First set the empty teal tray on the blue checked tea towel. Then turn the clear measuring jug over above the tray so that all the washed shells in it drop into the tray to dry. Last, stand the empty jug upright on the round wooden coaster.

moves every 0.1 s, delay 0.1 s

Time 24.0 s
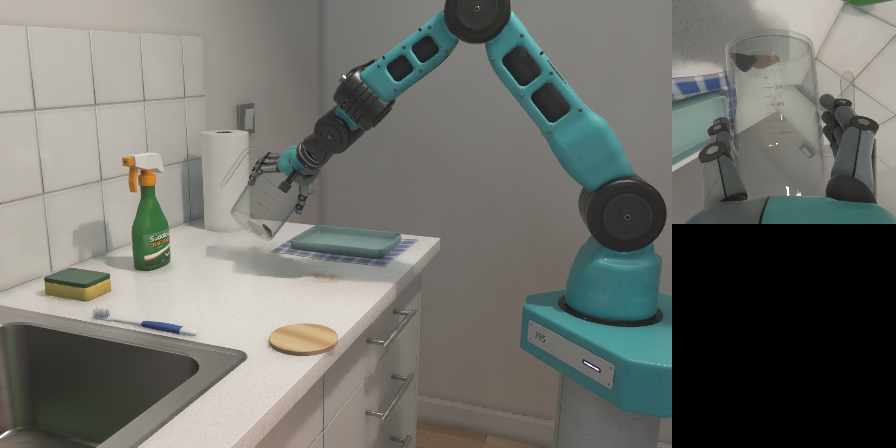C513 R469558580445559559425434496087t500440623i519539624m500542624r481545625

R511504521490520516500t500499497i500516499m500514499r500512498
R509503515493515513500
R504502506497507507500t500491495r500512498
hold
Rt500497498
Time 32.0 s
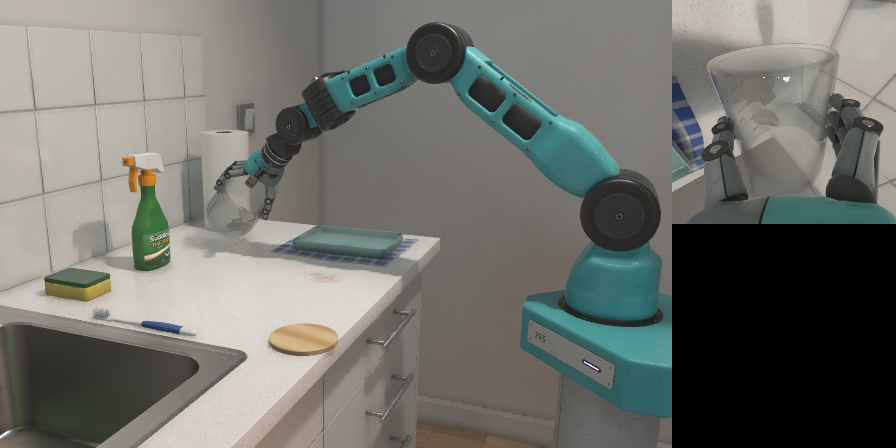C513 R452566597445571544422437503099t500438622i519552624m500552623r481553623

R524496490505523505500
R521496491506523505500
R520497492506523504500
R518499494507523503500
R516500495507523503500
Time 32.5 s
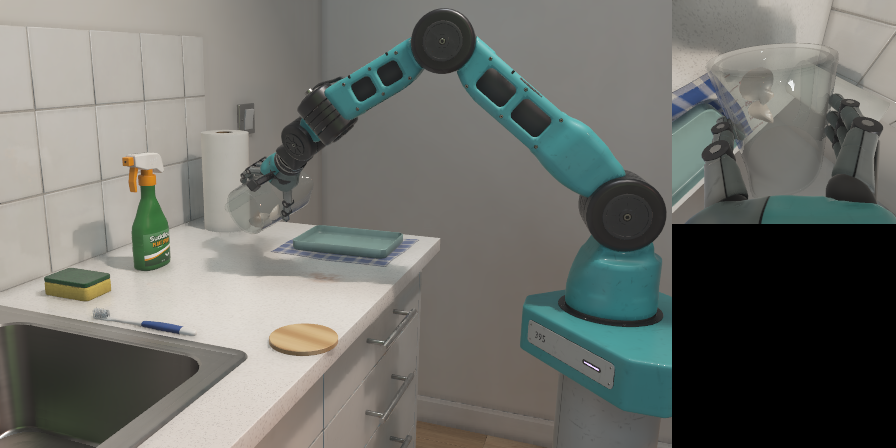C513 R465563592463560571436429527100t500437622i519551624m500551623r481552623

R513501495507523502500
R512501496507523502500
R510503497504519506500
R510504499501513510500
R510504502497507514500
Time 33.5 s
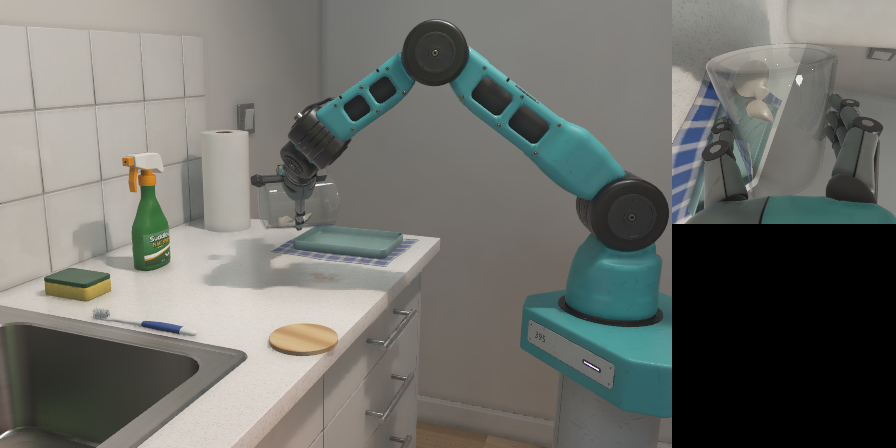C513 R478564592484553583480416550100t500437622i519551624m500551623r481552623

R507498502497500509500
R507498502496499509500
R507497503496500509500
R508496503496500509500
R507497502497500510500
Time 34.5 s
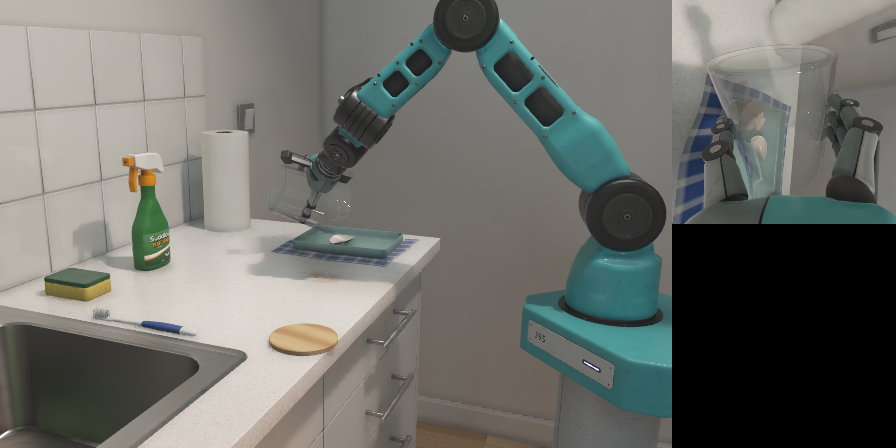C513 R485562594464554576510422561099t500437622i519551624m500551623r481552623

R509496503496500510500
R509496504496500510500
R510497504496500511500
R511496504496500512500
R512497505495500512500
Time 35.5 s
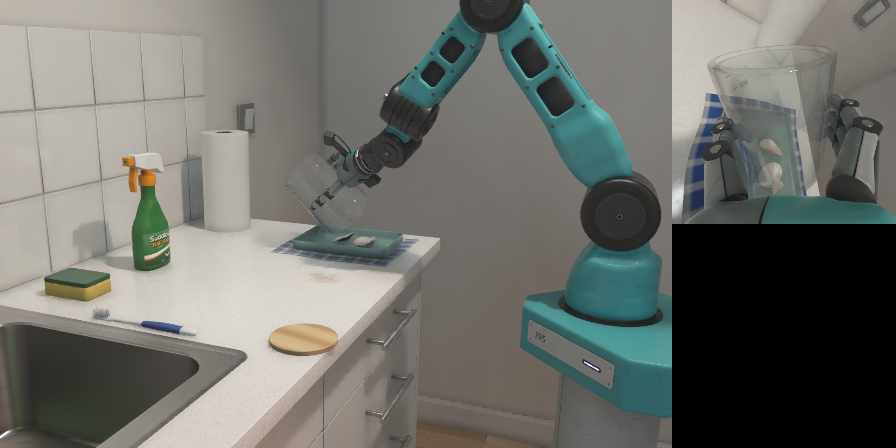C513 R496559598443546568538441571099t500437622i519551624m500551623r481552623

hold
hold
R496497491500497498500
R492493481500494496500
R488491473501490493500
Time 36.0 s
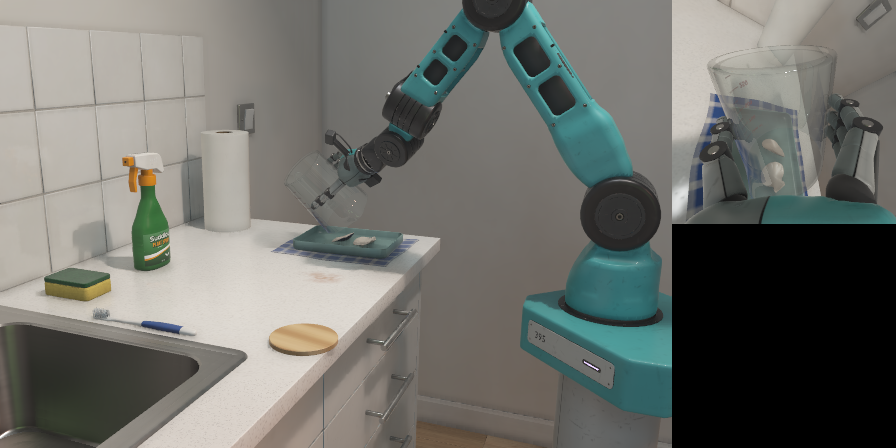C513 R495558595442547567535441572099t500437622i519551624m500551623r481552623

R485492468502487489500
R484494466502484487500
R484495465503483486500
R485498467504483486500
R485500467504482486500
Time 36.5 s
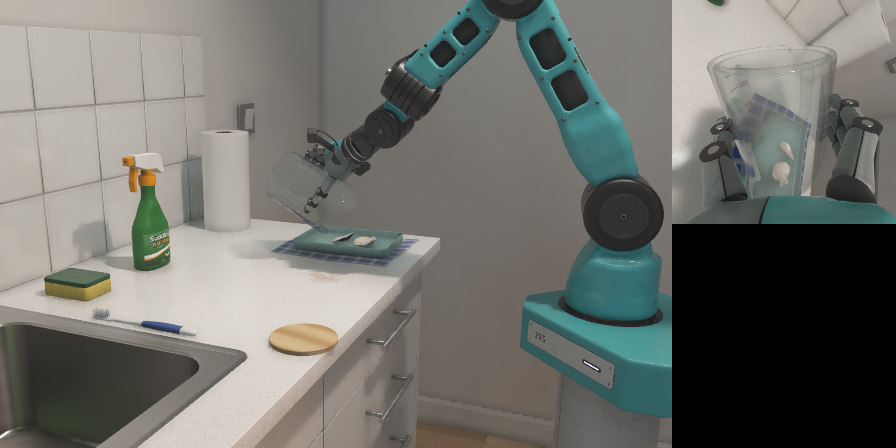C513 R486555577438558552501434575099t500437622i519551624m500551623r481552623

R486502468505483486500
R486503469506483486500
R486505468506483486500
R486506468507483486500
R486506467508484487500
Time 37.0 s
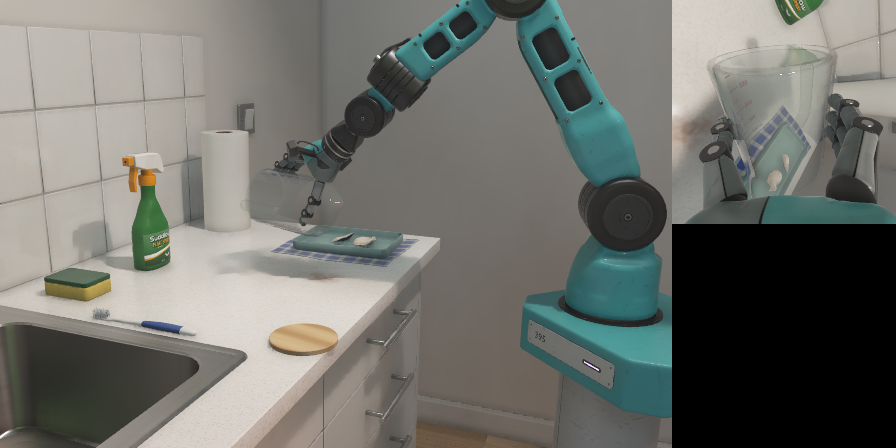C513 R478557560440570538459432561099t500437622i519551624m500551623r481552623

R485507465509484487500
R484510462510484487500
R484513462510486489500
R487519468508488491500
R491525476507491493500
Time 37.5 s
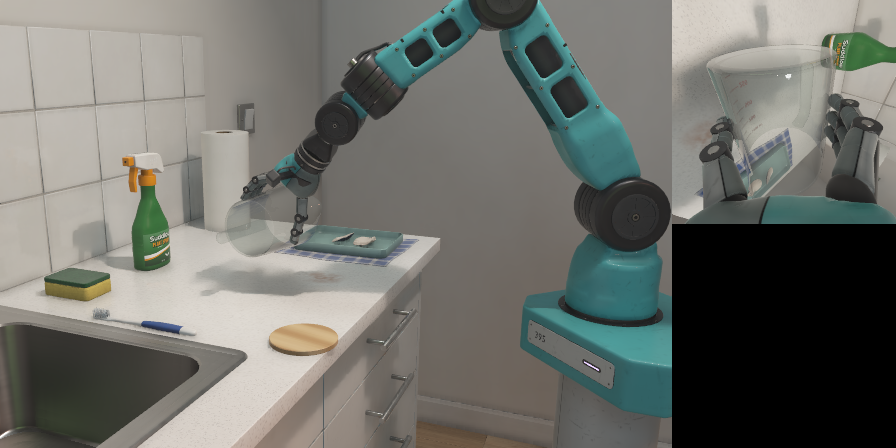C513 R470563540448578535429437533099t500437622i519551624m500551623r481552623

R495526486504494496500
R498523494502497498500
R500518498
R500512499
R500506500
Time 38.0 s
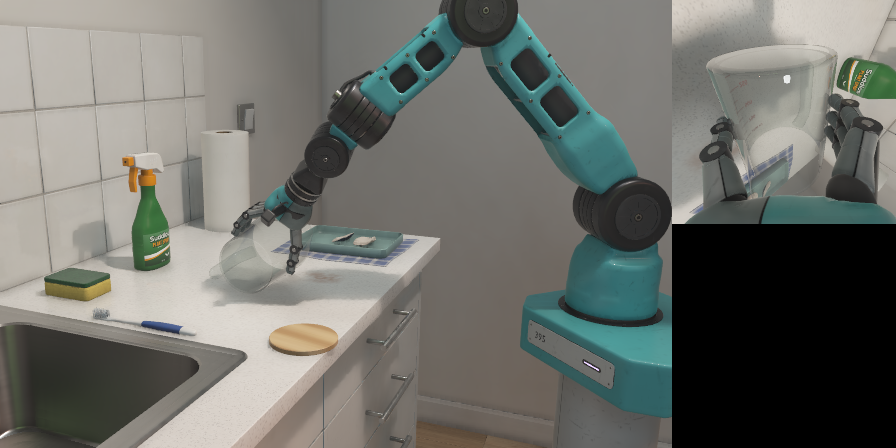C513 R468575535450579535423440524099t500437622i519551624m500551623r481552623

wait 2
R500501501t500510504i500495501m500494501r500493502
Rt500499500i500499500m500499500r500499500
Ri500501500m500501500r500501500
hold
Rt500501500i500501500m500501500r500501500
R500501500t500499499i500501500m500501500r500501500
Rt500495497i500505500m500505500r500505500
Rt500491495i500511499m500512499r500510499
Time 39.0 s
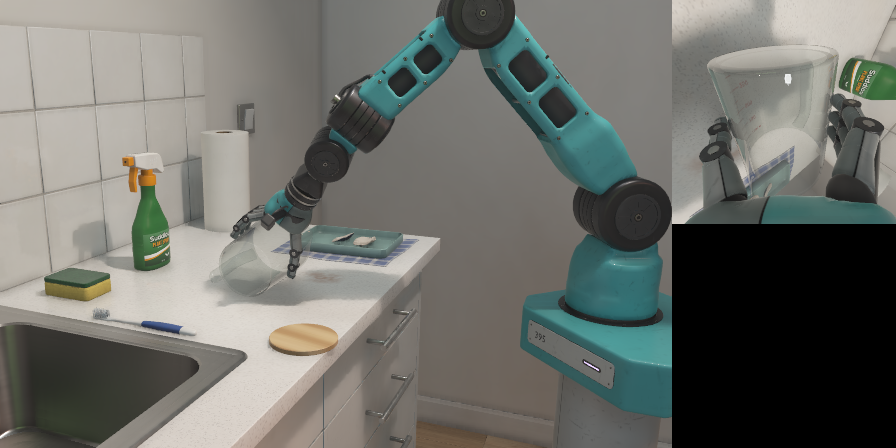C513 R468576535450579535423440524104t500435621i519553623m500554623r481555623

Rt500489493i500517495m500516496r500516495
Rt500490493i500515494m500514494r500514494
Rt500494495
Rt500497498
R501500500497498501500t500499500
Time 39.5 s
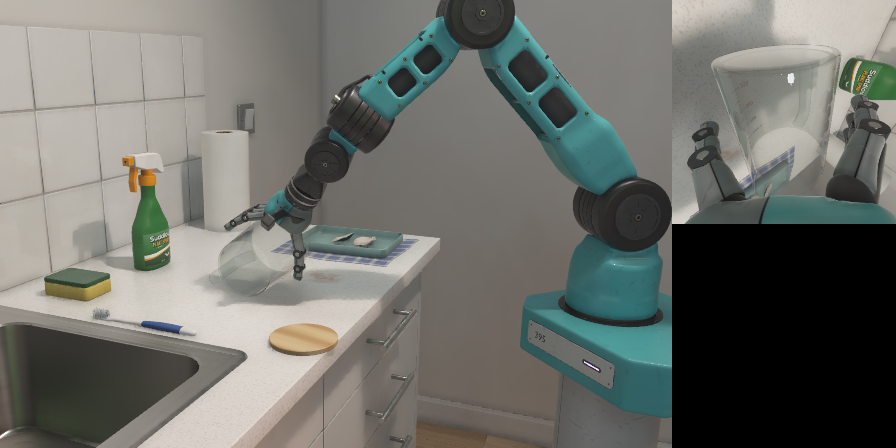C513 R468576535450579535423440524106t500424614i519571618m500571618r481572618

R502499500494496501500t500501501
R502499501491494502500t500503502
R502499502489493502500
R502500502489492502500
R501500502489491503500
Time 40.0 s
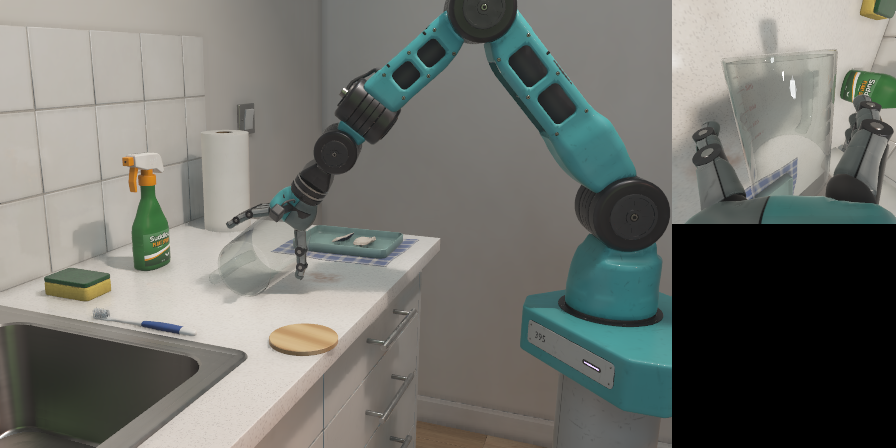C513 R469576535445581519423442525106t500425615i519572618m500572617r481573617

R501501502489492503500
R501501502490494502500
R500501501492495501500
R499501501495496501500
R500501501497498501500
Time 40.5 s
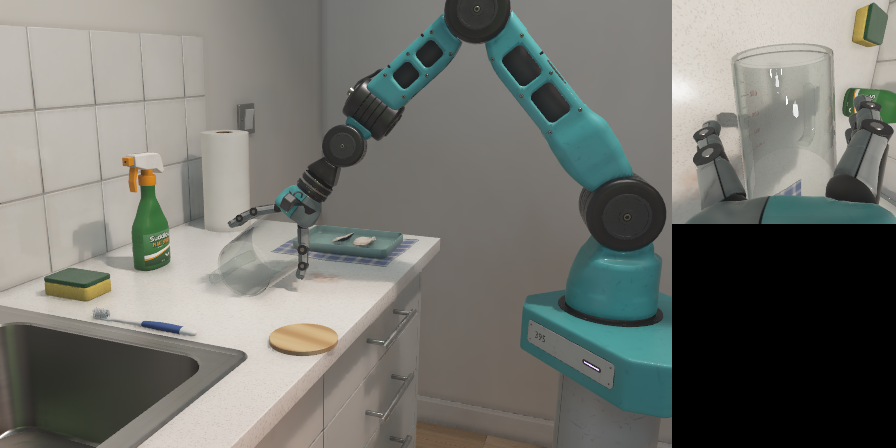C513 R469577535440580498422443525106t500426615i519572617m500572617r481573617

R500501500
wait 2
Ri500498501r500498501
Rt500504503i500494504m500496503r500495504
Rt500507505i500491506m500492505r500491506
Rt500510506i500489505m500489506r500489505
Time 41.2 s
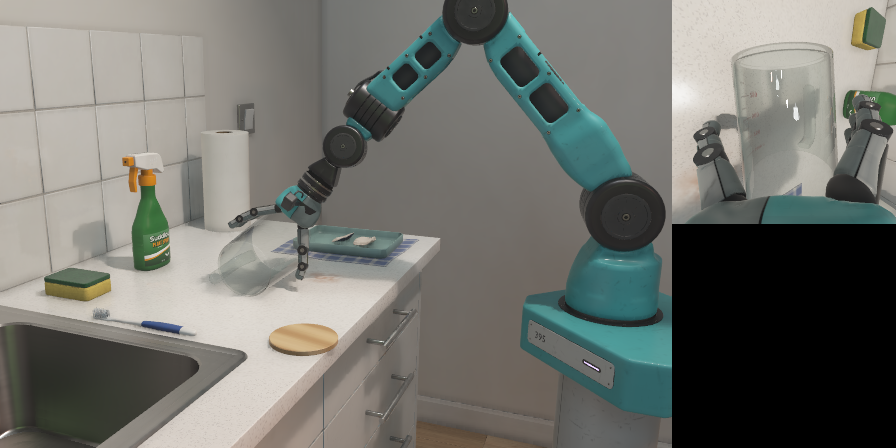C513 R469577535440580496422443526106t500426616i519571618m500572617r481572618

Rt500512505i500488503m500488504r500487503
Rt500513503i500488501m500489502r500488501
Ri500495500m500493501r500499501
Rt500504500i500496500m500495500
Rt500495499i500499500m500498501r500494502
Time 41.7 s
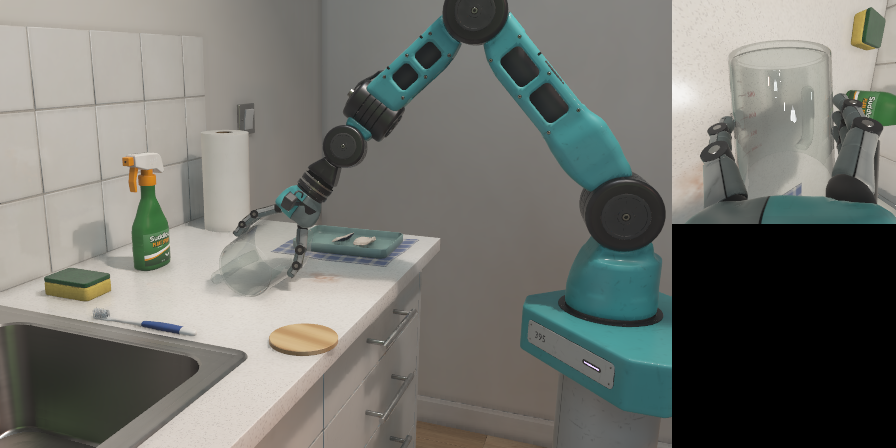C513 R469577535440580496422443526102t500440622i519555623m500557623r481560622

Rt500504503i500493502m500492502r500488502
Rt500515505i500489502m500488503r500484502
Rt500520506i500488502m500488503r500485502
Rt500525506i500486500m500485501r500482501
hold
hold
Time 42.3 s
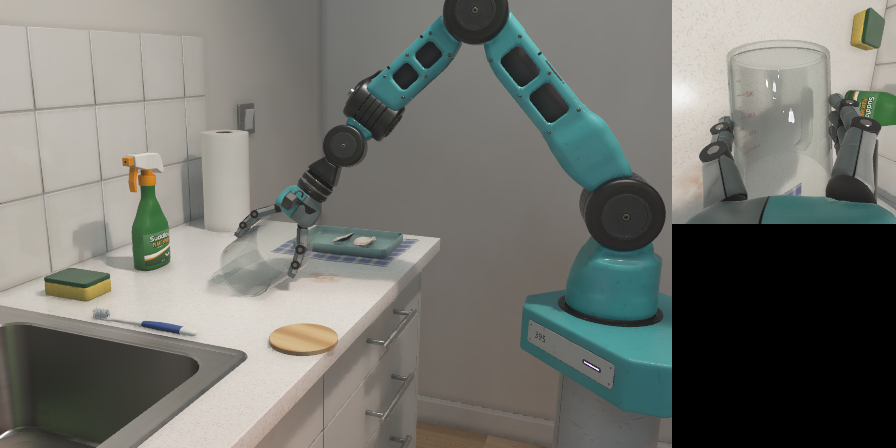C513 R469577535440580496422443526100t500439622i519551624m500554624r481556623

R500498500501500499500i500488501
R500493499
R499488498503500499500
R499486497505500499500
R499486495506500498500
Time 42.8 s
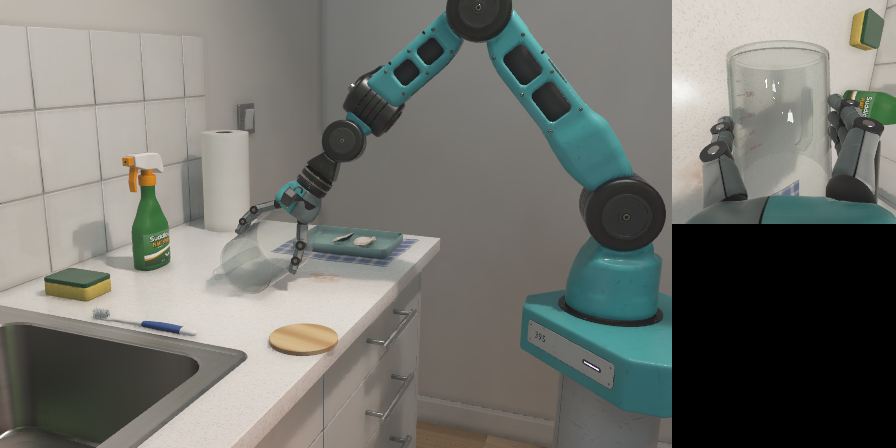C513 R469574535441581498421443524100t500438622i519550623m500553623r481555622

R499488496506500498500
R499489496505500498500
R500492497504500498500
R500496498503500499500
hold
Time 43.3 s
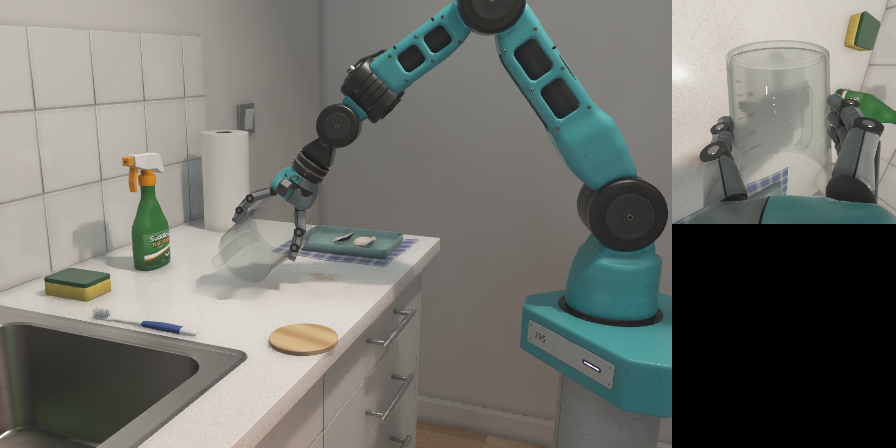C513 R468568533444583505419444519100t500438622i519550623m500553623r481555622

hold
R503497491503498499500
R506494481507495498500
R508492474512493497500
R509493472515491496500
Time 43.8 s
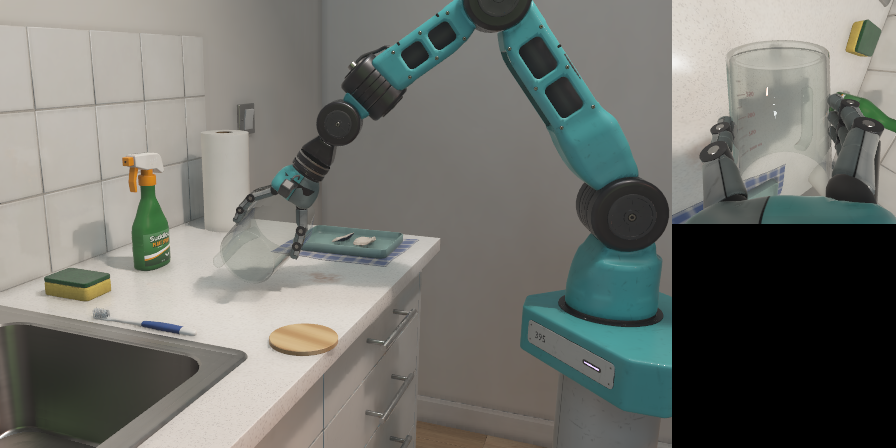C513 R470567529445583508418445512100t500438622i519550623m500553623r481555622

R510494470517489495500
R511495470519489495500t500524506m500488502r500482503
R511496471520489497500
R511498472520488498500
R510499474520488498500
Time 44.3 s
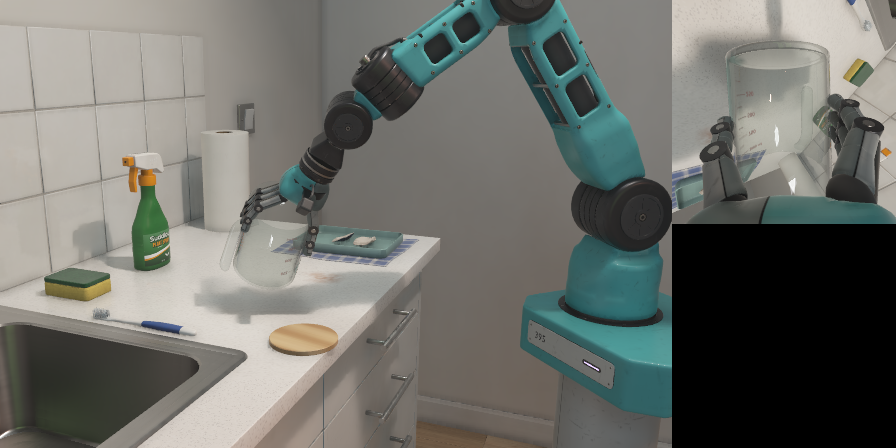C513 R475564513449582525414453478101t500438622i519550623m500553623r481555623

R510500475520488499500
R510500476520488500500
R510502476520488501500
R511503475520488503500
R511503476520489504500
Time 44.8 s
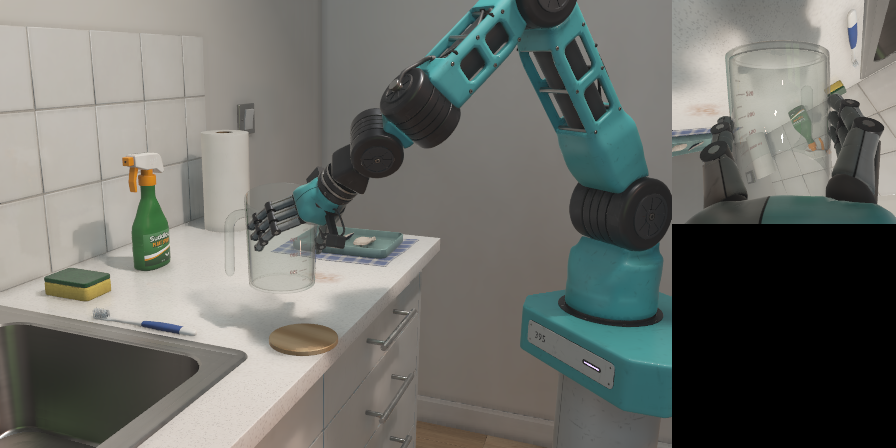C513 R480564500442570542423470444101t500438622i519550623m500553623r481555623

R511504475520489504500
R511505475519488505500
R511506475518488505500
R511506474517490506500
R510506474515491506500
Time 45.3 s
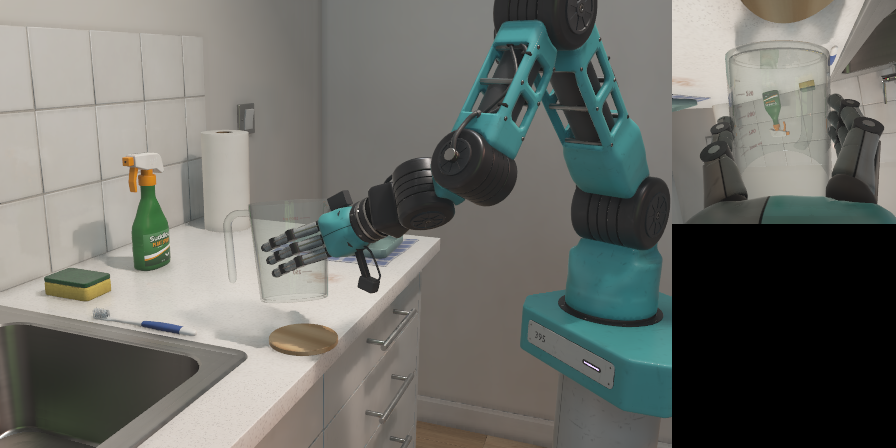C513 R486566486427548549441490420101t500438622i519550623m500553623r481555623

R510507475513492505500
R508506478508495504500
R506504482504498502500
R504502490
Rt500523506r500481502
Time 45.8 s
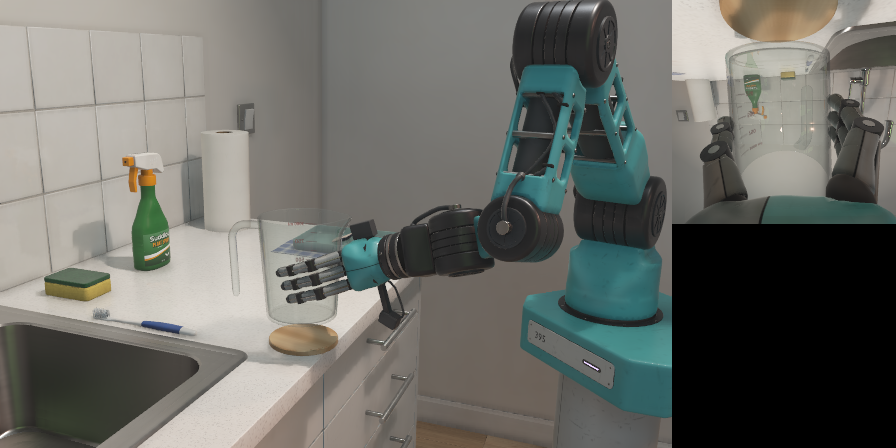C513 R490568474418532547451502413101t500438622i519550623m500553623r481555623

R500500500
hold
R500501500
R500506500
R500511500
R500512501
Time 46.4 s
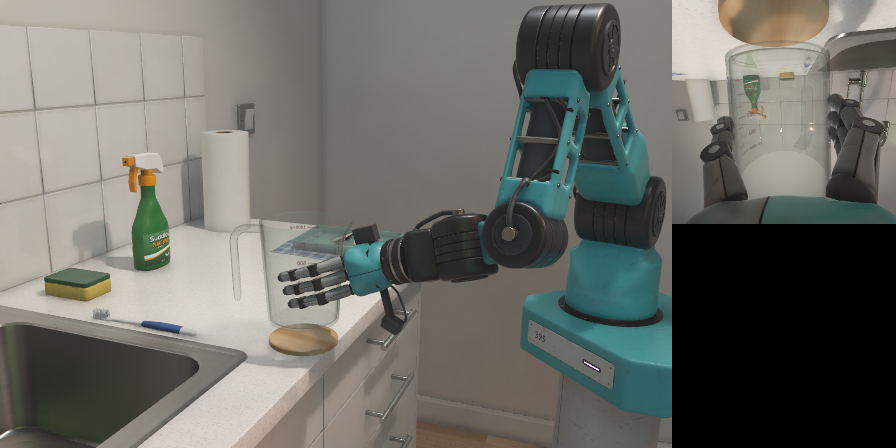C513 R490569473418532547451502413101t500437622i519550623m500553623r481555623

R500512501
R501510500
R501507500
R500503500
hold
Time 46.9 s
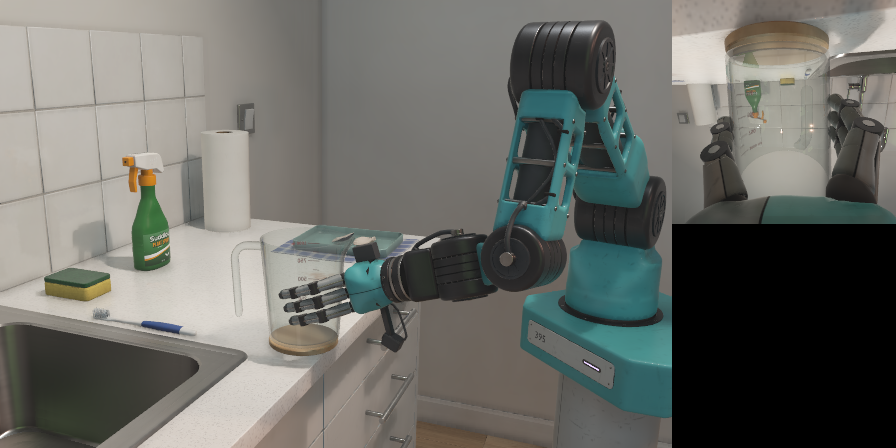C513 R490575473418532547451503413101t500437622i519550623m500553623r481555623

hold
R500501500t500516505i500491501m500491501r500486502
R500502500t500505502i500497500m500497500r500495501
Rt500499500i500501500m500501500r500501500
hold
Ri500501500m500501500r500501500
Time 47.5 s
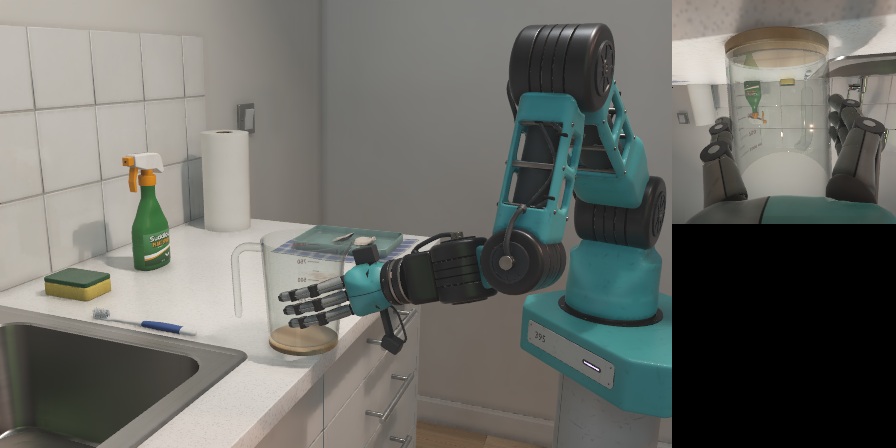C513 R490576473418532548451503413105t500435621i519552623m500555623r481557623

Rt500500501i500501500m500501500
Rt500498498i500503500m500503500r500503500
Rt500494496i500507500m500506500r500505500
Rt500490493i500515497m500512497r500512497
R501500499t500488492i500517495m500514495r500513495
R507496496t500490493i500515494m500513494r500511494
R515491492t500495496r500506496
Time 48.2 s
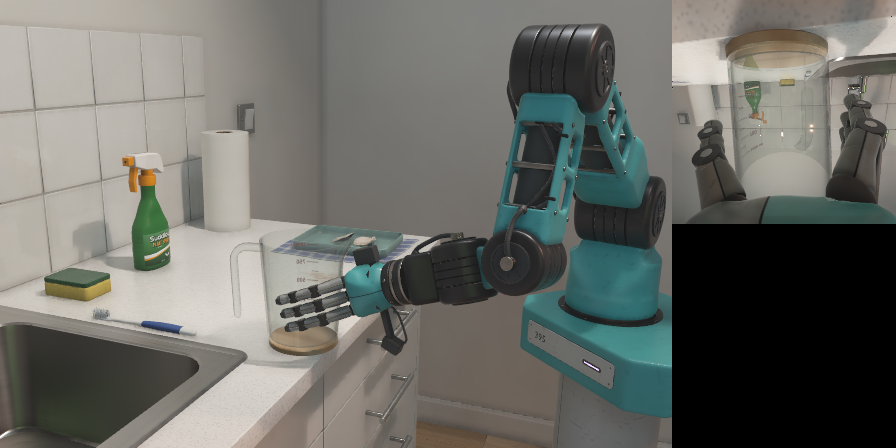C513 R491576472418532547451503413106t500426615i519567620m500568620r481569619

R523486487t500498499i500504497
R528481484t500501501
R530474483t500502502
R527469484t500503502
R522469488500500500500
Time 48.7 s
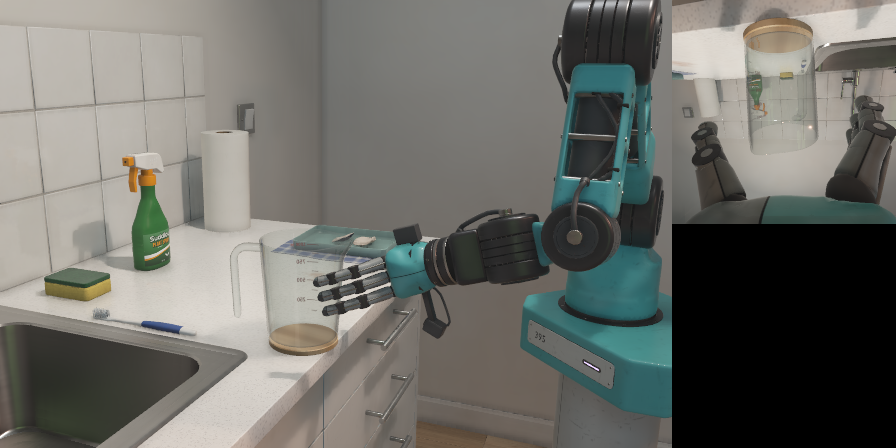C513 R504565465418532547451502413106t500423614i519573617m500574617r481574617

R516472491
R512478493
R509483495
R504491498
R501497499
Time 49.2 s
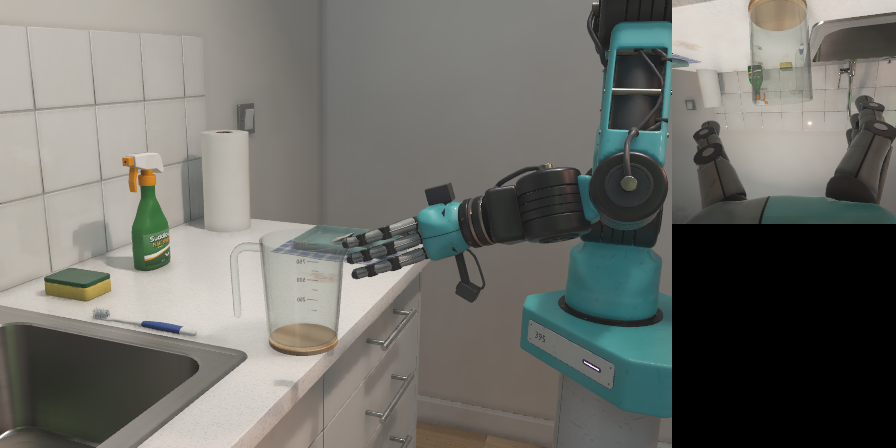C513 R512553461418532547451502413106t500425615i519573616m500574617r481574616

hold
R500500500
hold
hold
hold
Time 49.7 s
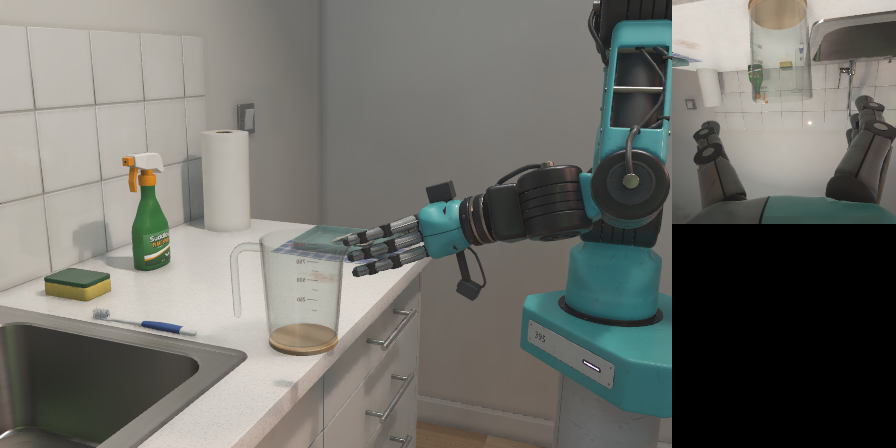C513 R512552460418532547451502413106t500425615i519573616m500574617r481574616

hold
hold
hold
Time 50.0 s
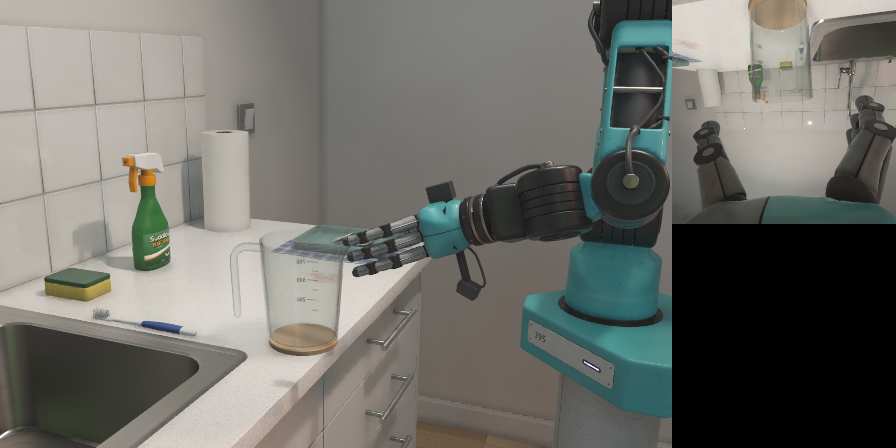C513 R512552460418532547451502413106t500425615i519573616m500574617r481574616

hold
hold
hold
hold
hold
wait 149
done
